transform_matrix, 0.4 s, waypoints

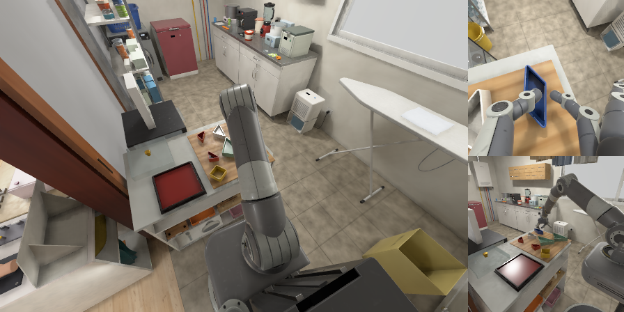R 823 -258 74, 48 -17 -86, -30 -96 3, 15, tips 0 -20 176, 30 122 159, 0 18 178, -30 122 159. Base. Camera 9 127 814, 57 -24 -78, -39 -92 0
matrix: 0.824 -0.295 0.483 0.823 -0.240 -0.955 -0.174 -0.258 0.513 0.028 -0.858 0.074; gripper: 0.015; thumb: 0.000 -0.020 0.176; index: 0.030 0.122 0.159; middle: 0.000 0.018 0.178; ring: -0.030 0.122 0.159
base: 0.000 0.000 0.000

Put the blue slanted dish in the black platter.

matrix: 0.823 -0.295 0.485 0.825 -0.240 -0.955 -0.174 -0.259 0.514 0.027 -0.857 0.043; index: 0.030 0.126 0.156; ring: -0.030 0.126 0.156
